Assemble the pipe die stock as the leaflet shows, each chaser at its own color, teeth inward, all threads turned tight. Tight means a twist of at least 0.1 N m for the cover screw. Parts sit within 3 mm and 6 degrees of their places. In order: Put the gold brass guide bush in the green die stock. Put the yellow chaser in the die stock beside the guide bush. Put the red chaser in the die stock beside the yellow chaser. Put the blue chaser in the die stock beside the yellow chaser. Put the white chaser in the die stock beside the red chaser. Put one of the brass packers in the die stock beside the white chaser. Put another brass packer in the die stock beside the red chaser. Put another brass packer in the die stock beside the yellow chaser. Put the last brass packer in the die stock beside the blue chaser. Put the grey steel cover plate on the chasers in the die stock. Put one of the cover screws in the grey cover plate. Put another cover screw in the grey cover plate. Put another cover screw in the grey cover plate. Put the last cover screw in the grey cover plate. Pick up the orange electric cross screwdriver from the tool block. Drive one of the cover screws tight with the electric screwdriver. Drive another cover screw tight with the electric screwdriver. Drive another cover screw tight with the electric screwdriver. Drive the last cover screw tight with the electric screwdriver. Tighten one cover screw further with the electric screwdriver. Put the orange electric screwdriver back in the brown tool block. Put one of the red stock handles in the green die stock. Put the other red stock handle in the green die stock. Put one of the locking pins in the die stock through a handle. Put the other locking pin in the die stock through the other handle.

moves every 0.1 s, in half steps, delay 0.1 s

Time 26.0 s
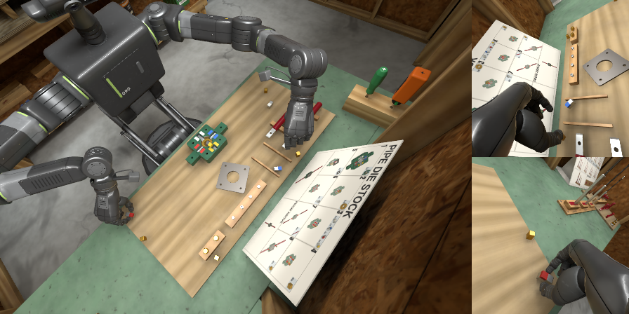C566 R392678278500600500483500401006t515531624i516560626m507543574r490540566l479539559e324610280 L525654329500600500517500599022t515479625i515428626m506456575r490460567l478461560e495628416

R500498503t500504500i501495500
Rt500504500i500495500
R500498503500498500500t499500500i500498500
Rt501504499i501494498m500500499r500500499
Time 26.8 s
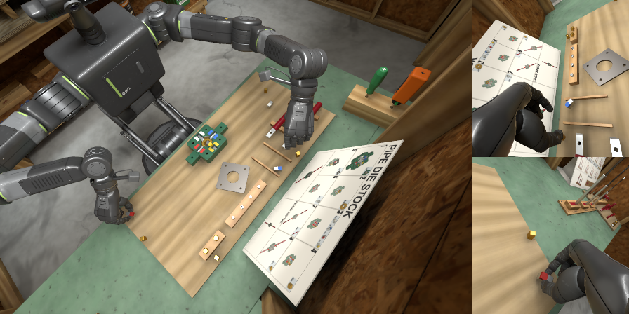C566 R392678278500600500484500401001t515534624i516556625m507543571r491540563l479539557e323610280 L525655329500600500517500599022t515479625i515428626m506456575r490460567l478461560e495628416

R508442509501512498500m500500497l501501497
R520430523504532498500m500500497r500500497
R542440543507554498500
R563458564510572498500i502488496m500500497r499500497l500500498e638434502
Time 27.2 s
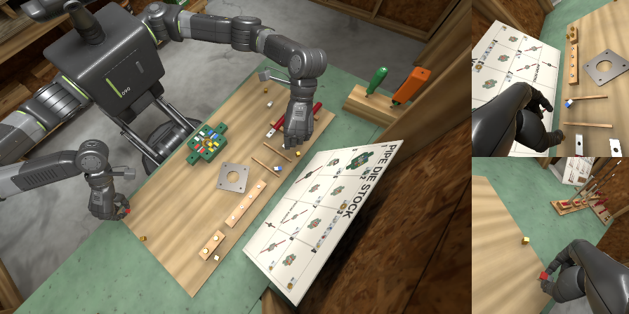C566 R396667282502600502467503406001t515534624i516556625m507544568r491540560l480540554e330603281 L525654329500600500517500599022t515479625i515428626m506456575r490460567l478461560e495628416

R577478582511580496500e653442509
R582490588511584493500m500500497r500501498l500500498e649458519
R581496590509584492500e634462530
R579498589508584491500e618466537
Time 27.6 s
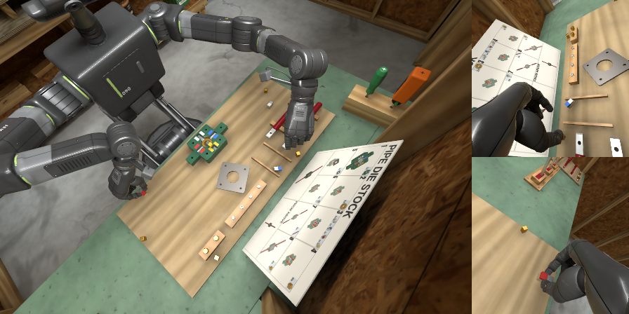C566 R411664298508600506423510436001t515534624i516556626m507544565r491541558l479540552e358594284 L525655329500600500517500599022t515479625i515428626m506456575r490460567l478461560e495628416

R581498590506586487500m500501498r499501499l500501499e607480538
R581500590506586487500e594494535
R579500589503586487500e584500534
R581500590502586486500r500501499l500501499
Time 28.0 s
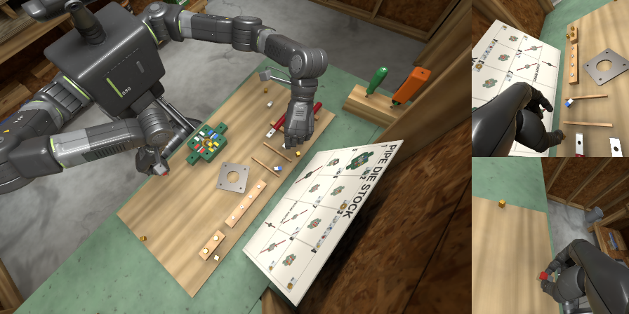C566 R427664314518598502402518487001t515534624i516556626m507545563r490542557l479541551e376590291 L525655329500600500517500599022t515479625i515428626m506456575r490460567l478461560e495628417

R581498590499586486500
R579500589499582486500
R575502582498576487500
R567506573499568489500
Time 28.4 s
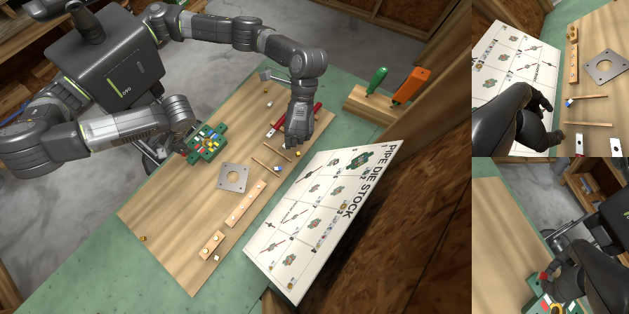C566 R443664331523597489411526538001t515534624i516556626m507545563r490542556l478542551e389590299 L525654329500600500517500599022t515479625i515428626m506456575r490460567l478461560e495628417

R548512554499554492500
R531520534498538493500
R516520519498522496500
hold
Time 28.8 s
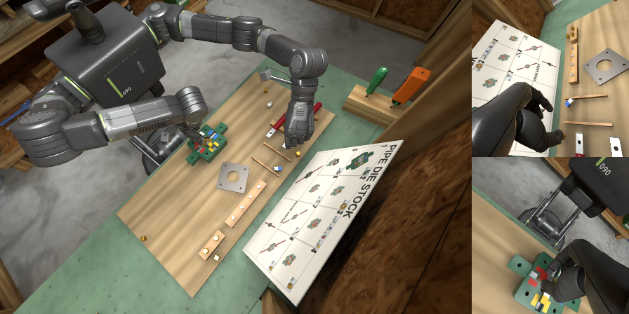C566 R450667338522596481426529561001t515534624i516556626m507545563r490542556l478542551e395591303 L525655329500600500517500599022t515479625i515428626m506456575r490460567l478461560e495628417

hold
hold
Rt503511497r500501500
hold
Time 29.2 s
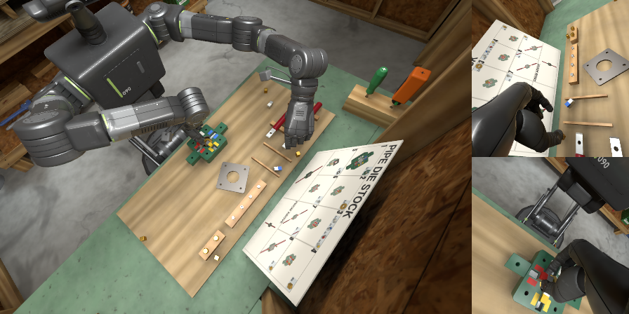C566 R450668339522596481427530562001t515534624i516556626m507545563r490542556l478542551e395591303 L525655329500600500517500599022t515479625i515428626m506456575r490460567l478461560e495628417

R497498497
hold
hold
hold
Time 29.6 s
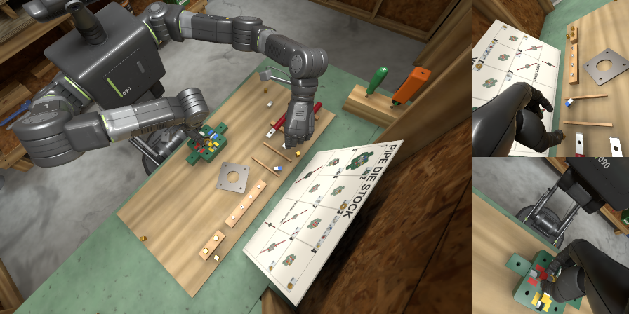C566 R450668338523596481427530562001t516534624i517556626m507545563r490543556l478542551e395591303 L525655329500600500517500599022t515479625i515428626m506456575r490460567l478461560e495628417

hold
R497502500
R497508500498500499500
R497510500
R497506500
R495502503
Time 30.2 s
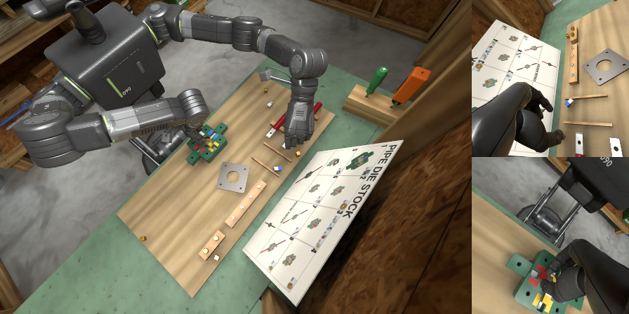C566 R450670338523595480427530561001t516534624i517556626m507545563r490543556l478542551e395592303 L525655329500600500517500599022t515479625i515428626m506456575r490460567l478461560e495628417

R492498506502500501500
R496496502511500512500
R502496494520500523500
R508500491527500531500
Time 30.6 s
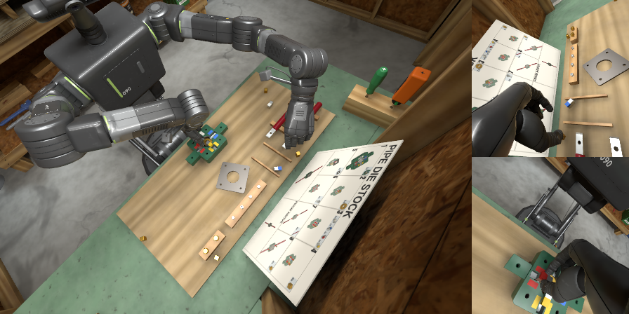C566 R450670339519597484426525562001t516534624i517556626m507545563r490543556l478542551e397595302 L525654329500600500517500599022t515479625i515428626m506456575r490460567l478461560e495628417

R509502492527500531500
R507506495519500521500
R503508497509500511500
R498506499t500512496i501489496
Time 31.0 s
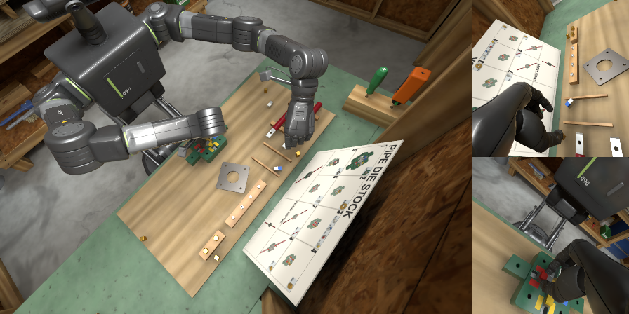C566 R451671338502600499424502564001t516534624i517556626m507545563r490543556l478542551e402603303 L525655329500600500517500599022t515479625i515428626m506456575r490460567l478461560e495628417

hold
hold
R498500499
hold
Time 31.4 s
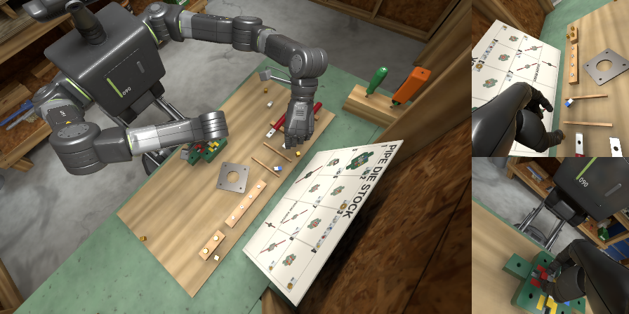C566 R451671338501600499424501564001t515534624i516556626m507545563r490543556l478542551e402603303 L525654329500600500517500599022t515479625i515428626m506456575r490460567l478461560e495628417

Rt501506498i501494498
R497498500t500501500i500499500
R497496500t500499500i500501500
R497494500t500499500i500502500
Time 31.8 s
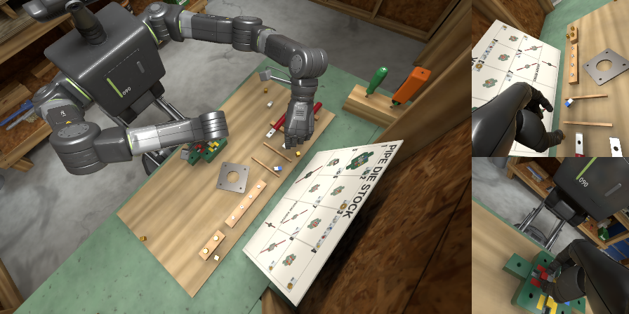C566 R451671338501600499424501564003t515533624i516557626m507545563r490543556l478542551e402603303 L525655329500600500517500599022t515479625i515428626m506456575r490460567l478461560e495628417

R497486497500498500500t500498500i500502500 L494502492500494500500
R495472496500492500500t500498500i499502500 L487512476500480500500
R489464482500478500500t500493500i499509500m500500502r500499502l500499501 L478526458500464500500
R474468460500458500500t500488500i499514500m500499507r500500504l500498505 L473536443500452500500e493510486
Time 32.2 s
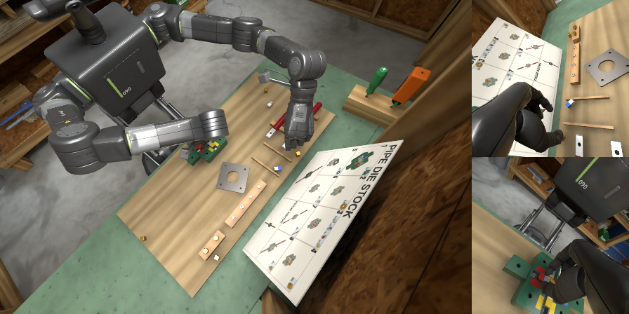C566 R451668337501600499422501562006t515531624i516559626m507545563r490543556l478542551e402602303 L524656327500600500509500600022t515479625i515428626m506456575r490460567l478461560e495630416

R461476435500438500500t500491500m500500506r500499504l500498504 L472538440500450500500
R451486419500424500500t500496500m500500503r500498507l500500504 L475534450500458500500
R446492409500416500500m500498504r500498505l501499504 L482524466498470499500
R446496406499414502500m499499505r500499504l501499504e460474479 L492512485498484499500
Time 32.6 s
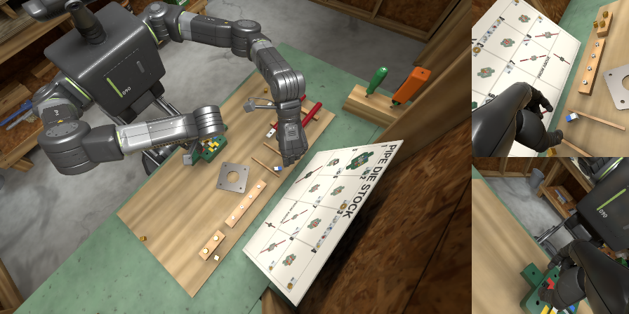C566 R444664325501600500403501525022t515521624i515572626m507544569r490541563l478540555e397599300 L520664316499600500479500598022t515479625i515428626m506456575r490460567l478461560e493631413

R444498408499412502500r500500502e450456484 L495500496
R444496408497412500500l500500502e444444489
R443500407499412502500m500501501e433460477
R444496405499412502500e419470468
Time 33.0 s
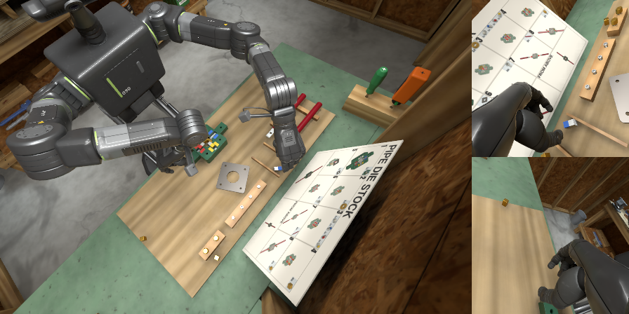C566 R434664307501600500405501469021t515522625i515573626m506543573r490541566l479539559e386591296 L519665315500600500475500597022t515479625i515428626m506456575r490460567l478461560e493631412

R444498405499414502500
R444498405498414499500
R444500408498414499500
R444500408499412502500
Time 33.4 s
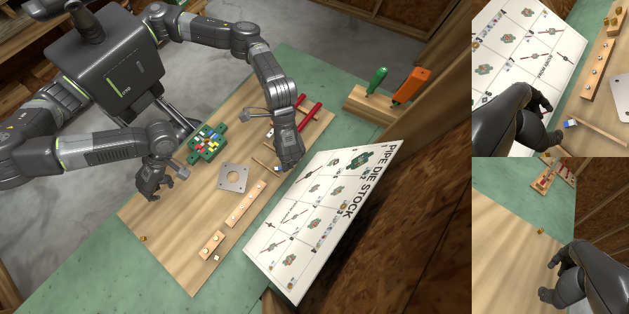C566 R424664289501600501437501422022t515522625i515573626m506544574r490541566l478539560e365589288 L519665315500600500475500597022t515479625i515428626m506456575r490460567l478461560e493631412

R446498409499414502500
R446498409498414499500e344564464
R449498418498420499500e347584472
R454502427498430499500e364592484
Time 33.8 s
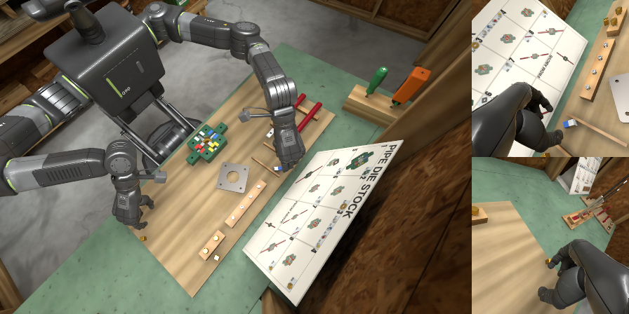C566 R414664271500600501489501401022t515522625i515573626m506544574r490541566l478539560e337599281 L519664315500600500475500597022t515479625i515428626m506456575r490460567l478461560e493631412

R464502440498444499500e396572498
R474500457498458499500e428552504
R484500473497472500500
R492500488497486500500
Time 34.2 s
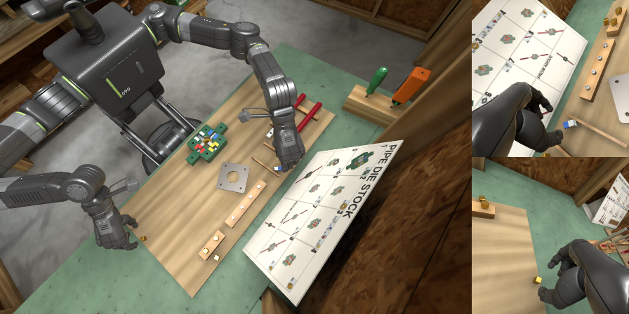C566 R407665260500600501524501403022t515522625i515573626m506544574r490541566l478539560e321610281 L519664315500600500475500597022t515479625i515428626m506456575r490460567l478461560e493631412

hold
hold
hold
hold
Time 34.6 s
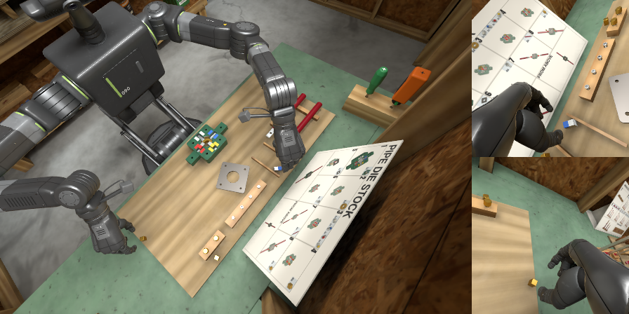C566 R407665259500600500528500404022t515522625i515573626m506544574r490541566l478539560e320611281 L519665315500600500475500597022t515479625i515428626m506456575r490460567l478461560e493631412

hold
R499496504
R500496506
hold
R502496504
hold
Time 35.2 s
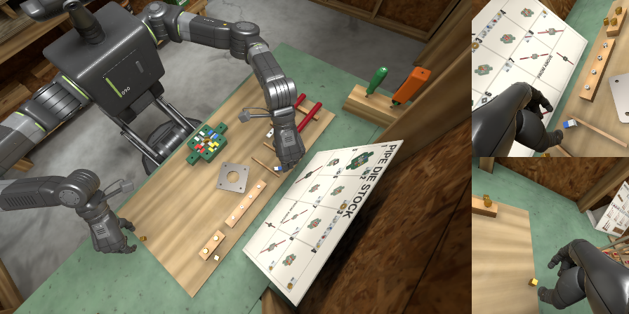C566 R407665259500600500528500404022t515522625i515573626m506544574r490541566l478539560e320611281 L519665315500600500475500597022t515479625i515428626m506456575r490460567l478461560e493631412

hold
L500514503t500497500i500503500
L500532503t500494500i500505500
L502552504i500505500
L503554503500498500500t500495500i500506500
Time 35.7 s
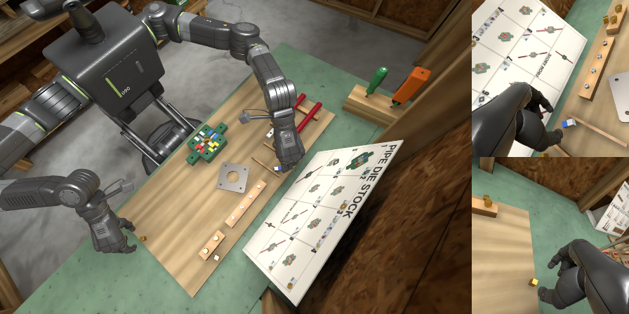C566 R407665259500600500528500404022t515522625i515573626m506544574r490541566l478539560e320611281 L519669315500600500475500597017t515475625i515431626m506456575r490460567l478461560e493634413

L502548501t500495500i500506500
L499536502t500495500i500506500
L497520503t499496500i500506500
Lt499495500i500506500
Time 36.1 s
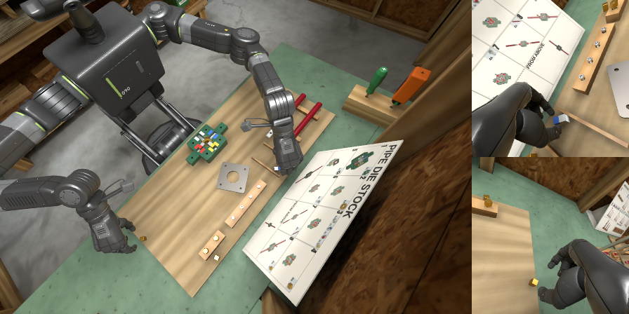C566 R407665259500600500528500404022t515522625i515573626m506544574r490541566l478539560e320611281 L519678315500600500474500597007t516469625i515438626m506456575r490460567l478461560e493638413

Lt500495500i501506500
Lt500495500i501507500
Lt501498499i501504499r500500499
Lt501494498i501508497m500500498r500500498l501500499
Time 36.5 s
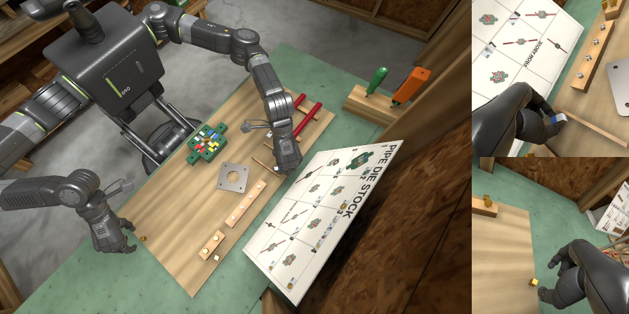C566 R407665259500600500528500404022t515522625i515573626m506544574r490541566l478539560e320611281 L519678315500600500474500597002t515466625i516442627m506456575r490460567l478461560e493638413

Lt501489496i502512495m500500497r500500497l501500497
Lt501487496m500500497r500500497
Lt501486496i502512496m500500497r500500497l501500497
L502496504t501487496m500500497r500500497
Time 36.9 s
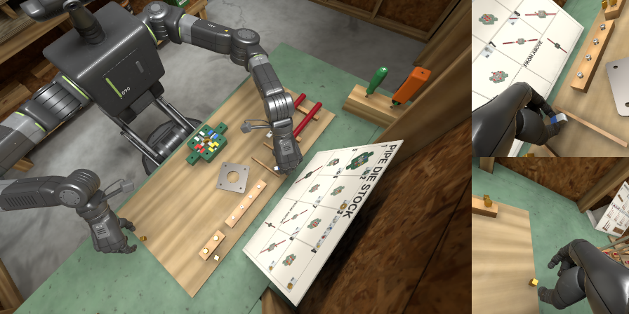C566 R407665259500600500528500404022t515522625i515573626m506544574r490541566l478539560e320611281 L519678315500600500474500597001t515466624i516444626m506456572r490460563l479460557e493638413

L507494511m500500497r500500497l500500498
L511492515i502513495m500500497r500500497l500500498
L513494519
L508496515m500500497r500499497l500499498
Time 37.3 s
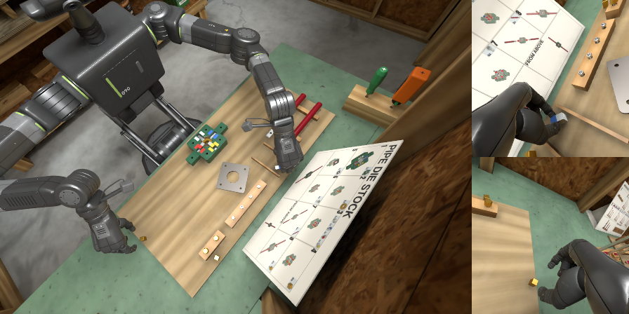C566 R407665259500600500528500404022t515522625i515573626m506544574r490541566l478539560e320611281 L521678316500600500474500597001t515465624i516443626m506456568r490460560l479460554e493638415

L505500510
hold
Lm500500497r499499499l500499498
hold
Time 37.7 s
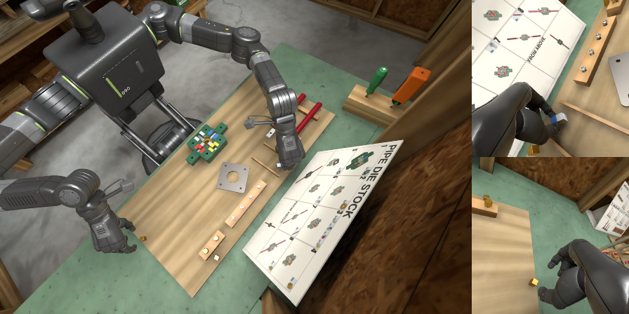C566 R407665259500600500528500404022t515522625i515573626m506544574r490541566l478539560e320611281 L522678318500600500474500597001t515465624i516443626m506456566r490459558l479459553e494639415

hold
Lt501491497i502510497m500499499r500499499
L500494503t500497499i500503499m500500501r501500500
L500492503t500501500i500499500l500500501
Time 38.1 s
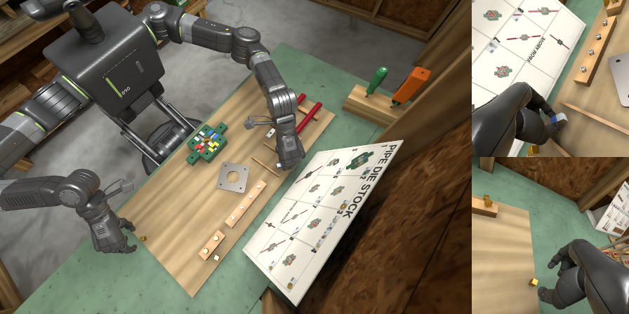C566 R407665259500600500528500404022t515522625i515573626m506544574r490541566l478539560e320611281 L522678318500600500474500597002t515465624i516443626m506455563r490458557l478459551e494639415

L500488503t500501500i500499500r500501501
L497480503500502500500t500502500i500498500
L497468503500504500500t500502500i500498500
L493454502500516500500t500505500i499494500m500500501r500500501l500501501
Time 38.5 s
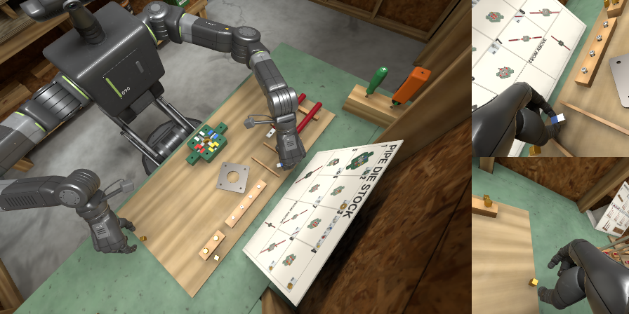C566 R407665259500600500528500404022t515522625i515573626m506544574r490541566l478539560e320611281 L522675318500600500475500597005t515468625i516441626m506456565r490459558l478459552e494637415

L490448502500528500500t500510500i499489500m500499503r500500504l500500502
L489450501500532500500t500510500i499488500m500500504r500501504l501502504
L490462502500526500500m500500504r500502503l500500503e498478487
L493480502500514500500t500503500m500499504r500501503l500500503
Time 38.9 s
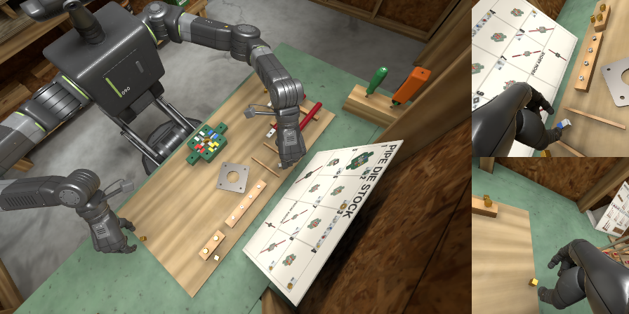C566 R407665259500600500528500404022t515522625i515573626m506544574r490541566l478539560e320611281 L520667317500600500491500600020t515477625i515430626m507455568r490460561l478460555e493633413

L497490503m500502504l500500502
Li500500499m500501504r500500502
Lm500501503r500500502l500500501
L499498504l500500501
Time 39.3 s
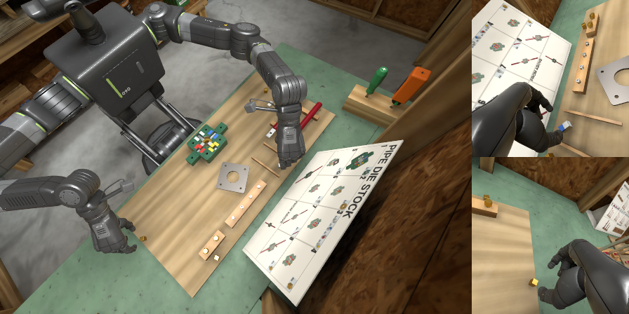C566 R407665259500600500528500404022t515522625i515573626m506544574r490541566l478539560e320611281 L520665317500600500495500600022t515479625i515428625m507456573r490461565l478460558e493632413

Lr500499502l501501502
hold
L502506504500498500500t500494500i500504500
L505522504500494500500
L506540505500488500500t500494500i500504500
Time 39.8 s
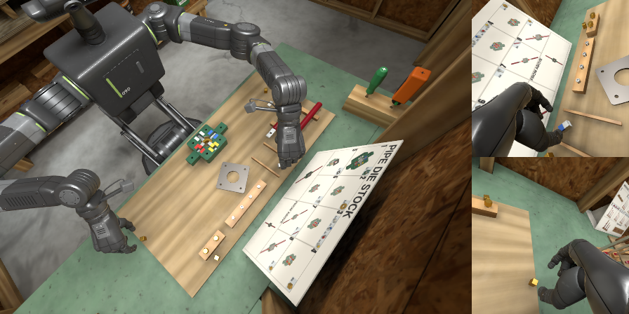C566 R407665259500600500528500404022t515522625i515573626m506544574r490541566l478539560e320611281 L520667318500600500493500600017t515475625i515430625m507456574r490460566l479461560e493633413

L506550505500484500500t500495500i500504500
L505550504500486500500t500495500i500504500
L503542503t500495500i500504500
L500528503t500495500i500504500
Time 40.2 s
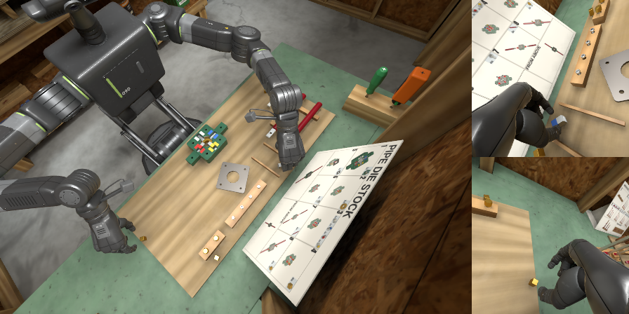C566 R407665259500600500528500404022t515522625i515573626m506544574r490541566l478539560e320611281 L521676318500600501485499599009t515469625i515435625m507456574r490460566l479461560e494638415

Lt500495500i500504500
Lt500495500i500504500
Lt500495500i501504500
Lt500495499i501505500
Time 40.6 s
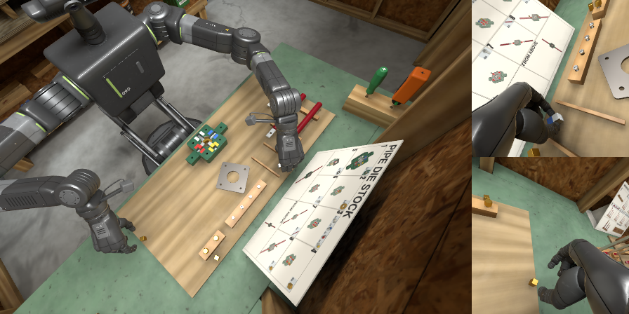C566 R407665259500600500528500404022t515522625i515573626m506544574r490541566l478539560e320611281 L521678318500600500485500599002t515464625i515439625m507456574r490460566l479461560e494639415

Lt500498499i500501500
Lt500495498i500505498r500500499l500500499
Lt501490497i501509497m500500497r500500497l500500498
Lt501488496i502511496l501500497
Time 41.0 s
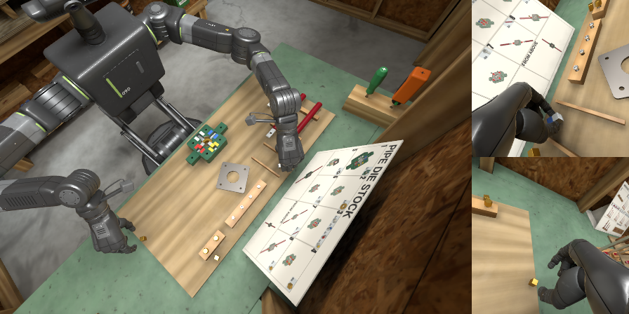C566 R407665259500600500528500404022t515522625i515573626m506544574r490541566l478539560e320611281 L521678318500600500485500599000t515463624i516440625m507456573r490460565l479461559e494639415

L497494503m500500497r500500497
L499476502m500500497r500500497l501499497
L496456505500498500500m500500497r500500497
L480436512503490500500m500500497r500500497l500500498
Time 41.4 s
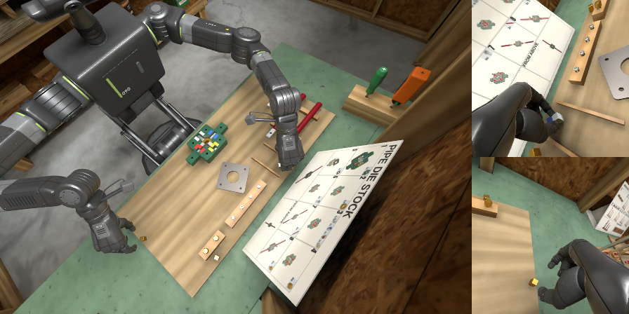C566 R407665259500600500528500404022t515522625i515573626m506544574r490541566l478539560e320611281 L521674318500600500485500599000t515462624i516440625m507456569r491460561l479460555e494637415

L456432523507480501500m500500497r500500497l500500498e510458522
L424444537510472503500
L399468548512464505500m500500497r499499498l500499498
L381488554513462506500
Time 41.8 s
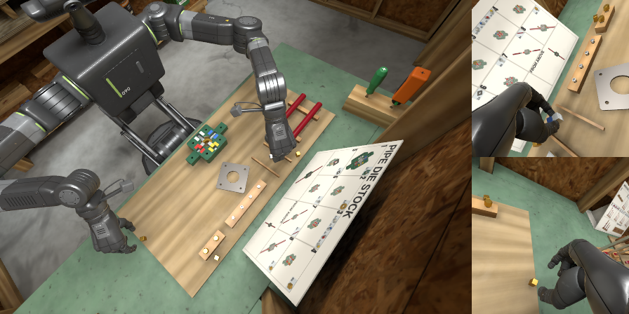C566 R407665259500600500528500404022t515522625i515573626m506544574r490541566l478539560e320611281 L508664324498600506468494595000t515462624i516440625m507456566r491460558l479460553e496631421

L378496557513460506500m500500497r500499498l500499498
L377498558515460507500e502484507
L377498558513460509500e500482494
L381498556513462509500i501511497m500499499r499498499l500499499e496484483
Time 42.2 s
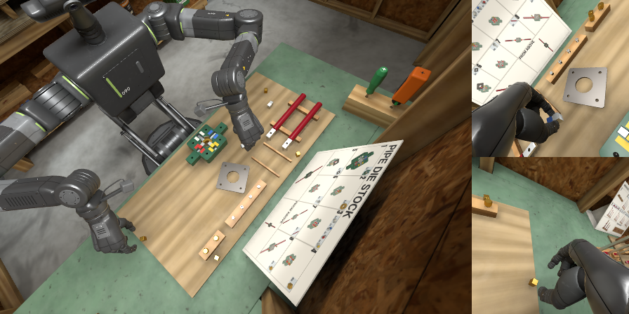C566 R407665259500600500528500404022t515522625i515573626m506544574r490541566l478539560e320611281 L485664335492599513445485582000t515462624i516440625m507456563r491459557l479459551e497628424

L384502556512462510500e494490476
L399502548511468509500
L414508542509472508500
L440514530508480506500
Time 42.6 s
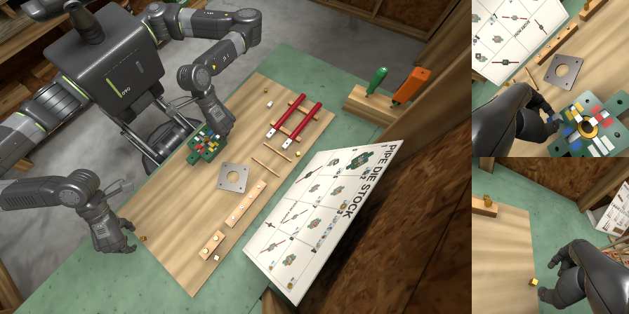C566 R407665259500600500528500404022t515522625i515573626m506544574r490541566l478539560e320611281 L465665344483597516429477567000t515462624i516440626m507455562r490458556l478458551e496627420

L462520520506488505500
L482514509503494503500
hold
L499498502
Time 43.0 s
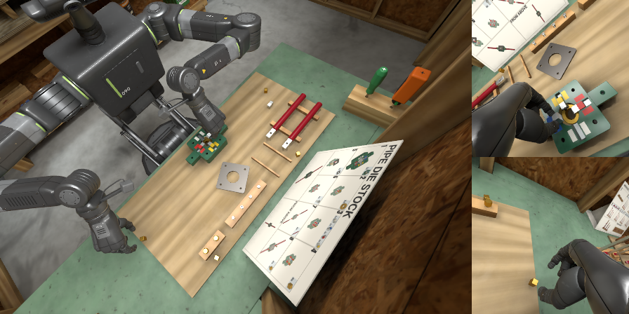C566 R407665259500600500528500404022t515522625i515573626m506544574r490541566l478539560e320611281 L459668346481597517426474562000t515462624i516440626m507455562r490458556l478458551e495628418

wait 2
L500500503
L500504503498498499500
L499508504497498497500
L499508504
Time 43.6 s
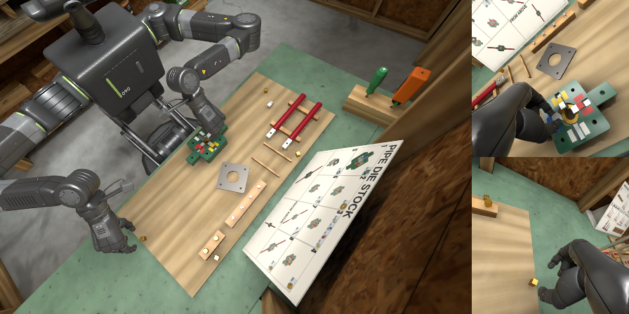C566 R407665259500600500528500404022t515522625i515573626m506544574r490541566l478539560e320611281 L459669346481597516425475561000t515462624i516440626m507455562r490458556l478458551e495629418

L502504501
L505500497
L504498498495500493500
L496498505484500481500
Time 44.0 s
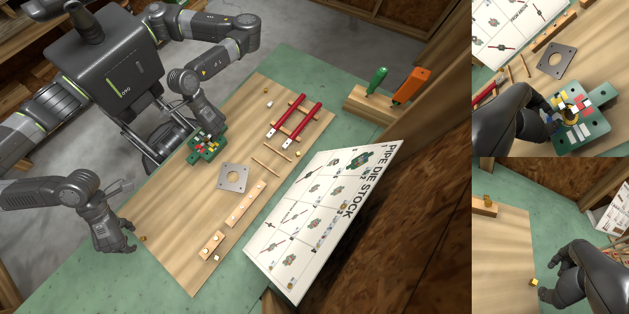C566 R407665259500600500528500404022t515522625i515573626m506544574r490541566l478539560e320611281 L460670346482597516425476561000t515462624i516440626m507455562r490458556l478458551e495629418

L491498511475500471500
L488502514472500468500
L490504512478500473500
L492508509486500486500
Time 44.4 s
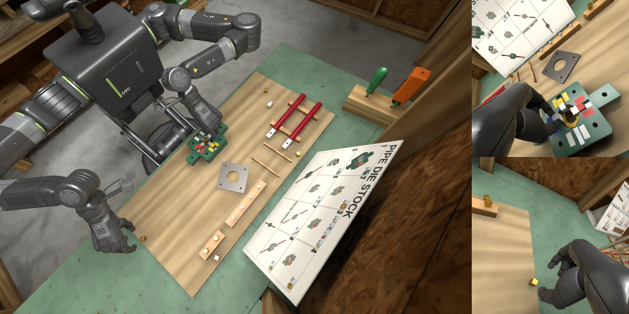C566 R407665259500600500528500404022t515522625i515573626m506544574r490541566l478539560e320611281 L459670347499600501423499563000t515462624i516440626m507455562r490458556l478458551e495629418

L496508505
L497504503498500499500
Lt502490497i502512496r500499500
hold
